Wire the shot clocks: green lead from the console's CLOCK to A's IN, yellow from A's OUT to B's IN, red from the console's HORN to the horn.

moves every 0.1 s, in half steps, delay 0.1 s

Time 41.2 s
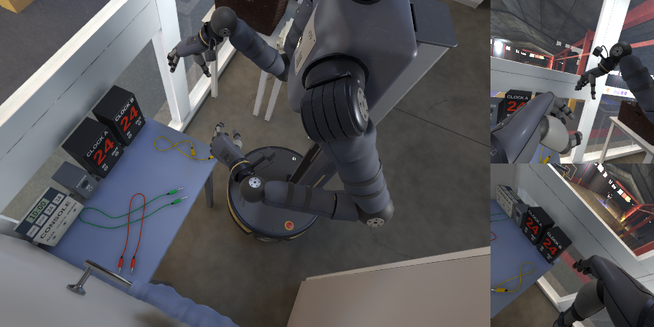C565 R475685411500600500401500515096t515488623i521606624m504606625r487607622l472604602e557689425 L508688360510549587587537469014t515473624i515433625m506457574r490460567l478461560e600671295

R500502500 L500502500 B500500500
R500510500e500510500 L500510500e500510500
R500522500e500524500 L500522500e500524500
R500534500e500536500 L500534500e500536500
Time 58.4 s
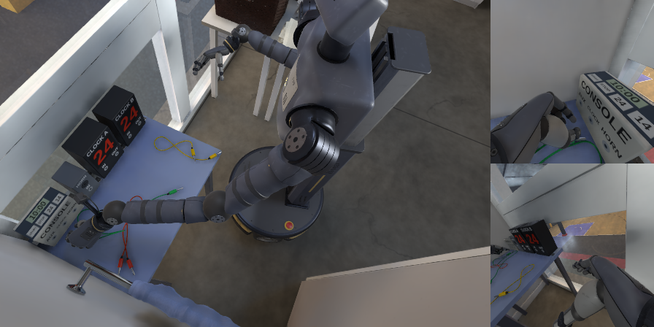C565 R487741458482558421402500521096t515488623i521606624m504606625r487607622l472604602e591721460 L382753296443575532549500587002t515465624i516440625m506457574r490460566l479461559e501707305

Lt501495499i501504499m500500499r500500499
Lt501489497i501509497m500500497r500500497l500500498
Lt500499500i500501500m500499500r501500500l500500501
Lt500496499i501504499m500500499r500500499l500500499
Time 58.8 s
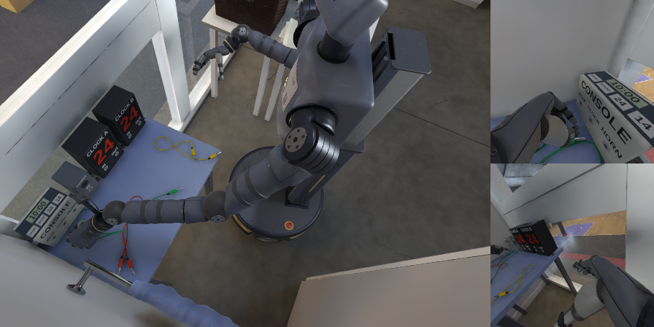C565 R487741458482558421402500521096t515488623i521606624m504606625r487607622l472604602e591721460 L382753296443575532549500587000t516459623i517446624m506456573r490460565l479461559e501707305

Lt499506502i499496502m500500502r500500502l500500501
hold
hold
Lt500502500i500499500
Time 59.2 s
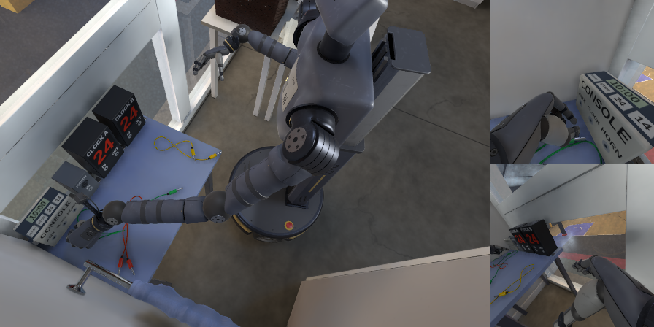C565 R487741458482558421402500521096t515488623i521606624m504606625r487607622l472604602e591721460 L382753296443575532549500587000t515463624i516443626m506456574r490460566l478461559e501707305

hold
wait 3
L506498501500504500500t500509500i499491500
L510496501500508500500t500510500i499490500
L516492499500512500500
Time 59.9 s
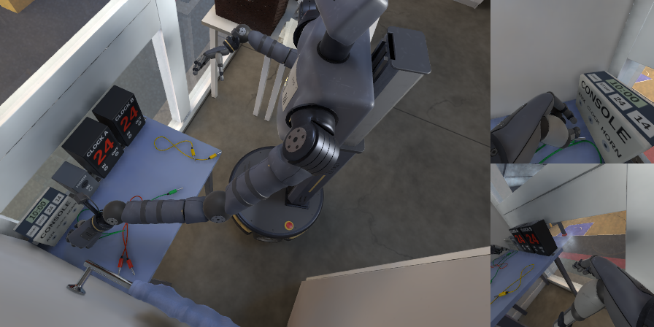C565 R487741458482558421402500521096t515488623i521606624m504606625r487607622l472604602e591721460 L382753297443575533550500587002t515465624i516441625m506456574r490460566l478461559e502707304

L522492501499516498500e525506461
L525490503499520498500
L524492501499520498500
L520494502499516498500
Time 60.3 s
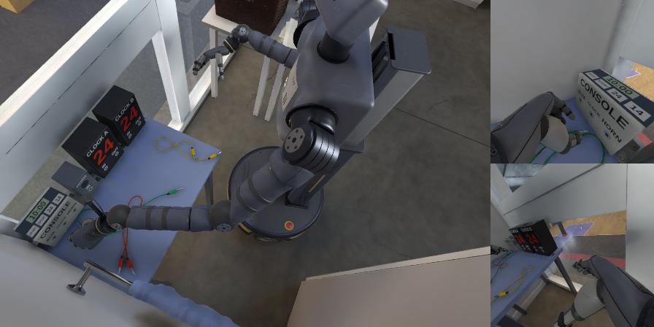C565 R487741458483558421402500521096t515488623i521606624m504606625r487607622l472604602e591722460 L386751297447576538559500581014t515473624i515433625m506456574r490460566l478461559e507708297

L513494502499510498500
hold
hold
hold
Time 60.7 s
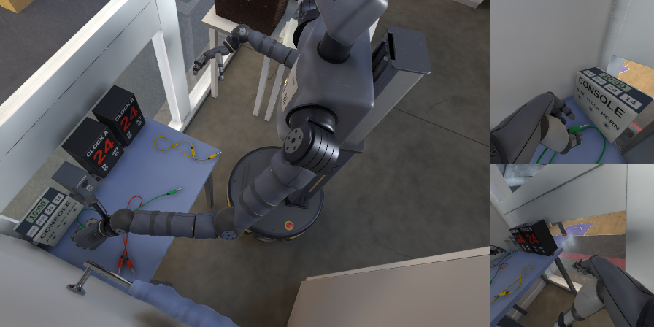C565 R487741458482558421402500521096t515488623i521606624m504606625r487607622l472604602e591722460 L390750297452577542566500576014t515474624i515433625m506456574r490460566l478461559e510709293

L496508498501502502500
L494520494
L492532491502502499500
L493538493
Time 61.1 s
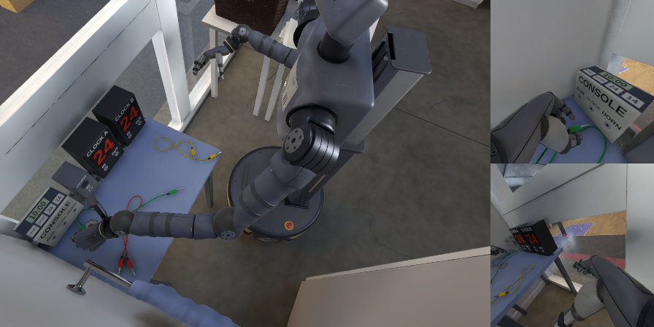C565 R487741458482558421402500521096t515488623i521606624m504606625r487607622l472604602e591722460 L389753297452576543566500575014t515474624i515433625m506456574r490460566l478461559e508708293

L495530496
L499518498
hold
L500502500
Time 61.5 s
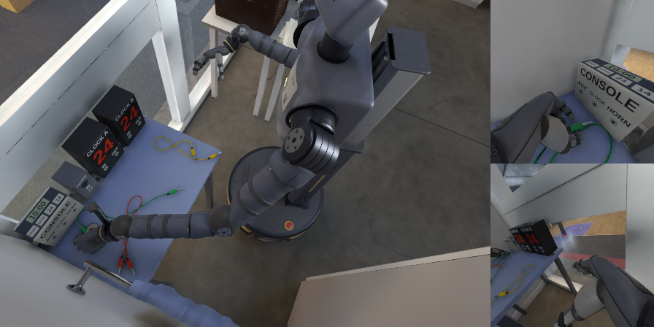C565 R487741458482558421402500521096t515488623i521606624m504606625r487607622l472604602e591722460 L388759296452576543567500574014t515474624i515433625m506456574r490460566l478461559e507707294

hold
hold
Lt500496500i500504500
Lt500495500i500505500
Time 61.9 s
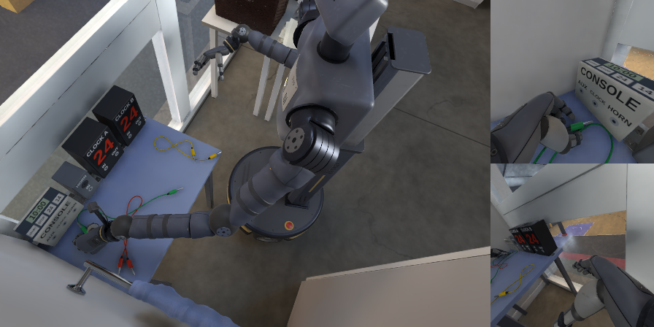C565 R487741458482558421402500521096t515488623i521606624m504606625r487607622l472604602e591722460 L388759296452576543567500575014t515474624i515433625m506456574r490460566l478461559e506707295

Lt500499500i500501500
Lt501492498i501508498m500500499r500500499
Lt500499500i500501500m500500501r499500500
L498500497t501495499i501506499m500500499r500500499
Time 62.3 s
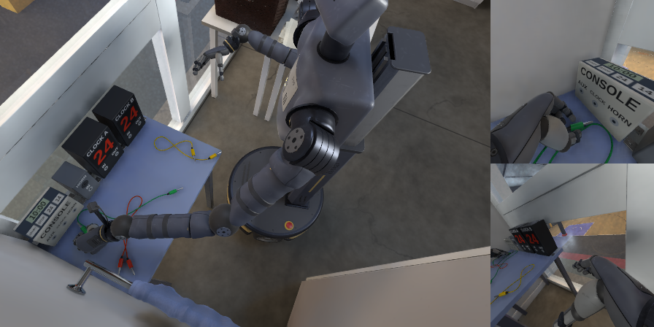C565 R487741458482558421402500521096t515488623i521606624m504606625r487607622l472604602e591722460 L388759296452576543567500575005t515468623i516439625m506456574r490460566l478461559e506707295

L496500493t501491497i502510497m500500497r500500497l501500498
L492500491t500502501i500498501m500500501r500500501l501500500
L488500489t499504501m500500502l500500501
L490500487t499507502i498492502m500500502r500500502
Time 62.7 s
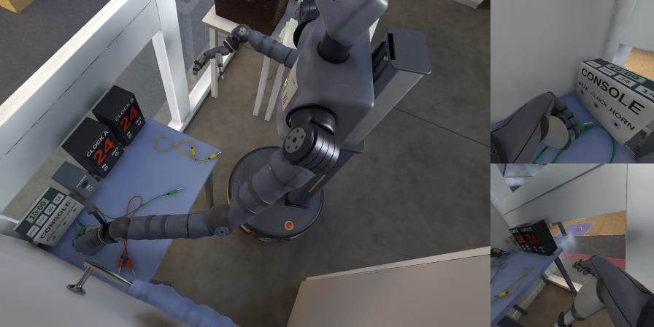C565 R487741458482558421402500521096t515488623i521606624m504606625r487607622l472604602e591722460 L386759294452576543567500575000t516465623i517443624m506456573r490460565l479461558e505706295

L495502492t499504501
L497502495t499502501
hold
hold
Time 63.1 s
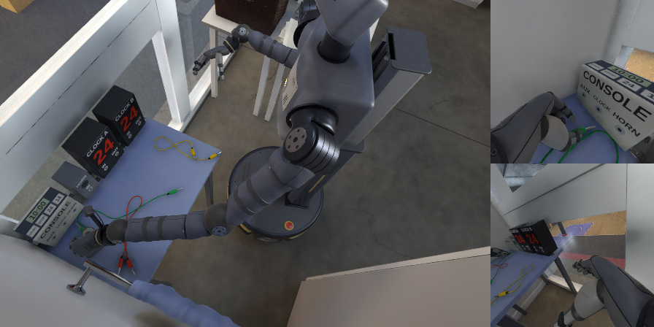C565 R487741458482558421402500521096t515488623i521606624m504606625r487607622l472604602e591722460 L385758293452576543567500574009t516471625i515438625m506456574r490460566l478461560e503704294

Lt499498500
L501504502t498498500
L505506508t498497499
L508508514
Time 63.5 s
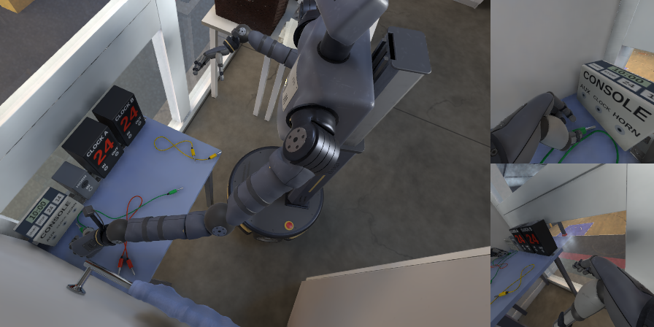C565 R487741458482558421402500521096t515488623i521606624m504606625r487607622l472604602e591722460 L385758293452576543567500575009t515471625i515438625m506456574r490460566l478461560e503704294

L507508512t498498499
L503506505t499498500
L499504498
L496504493t500499500
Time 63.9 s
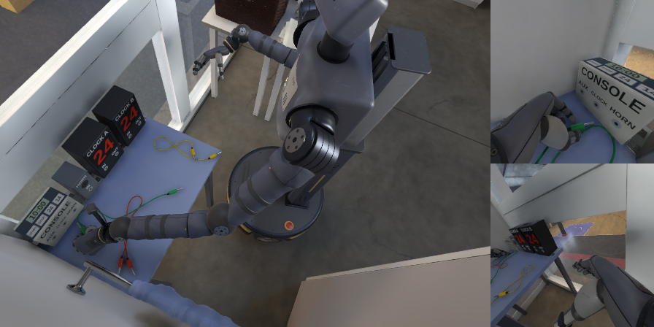C565 R487741458482558421402500521096t515488623i521606624m504606625r487607622l472604602e591722460 L387760295452576543567500575007t514468624i515438625m506456574r490460566l478461560e505706295

L492504491
L491504489
hold
L498504497t499497499
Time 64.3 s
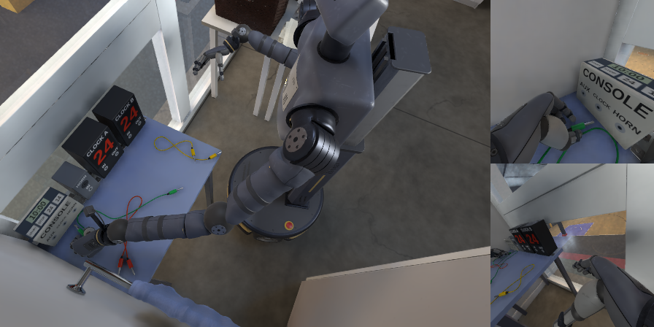C565 R487741458482558421402500521096t515488623i521606624m504606625r487607622l472604602e591722460 L385760293452576543567499574008t515470625i515438625m506456574r490460566l478461560e503704295

hold
hold
Lt498496499
L500502500498498501500t498505499i500492500
L502504503498494501500t498512499i500487500
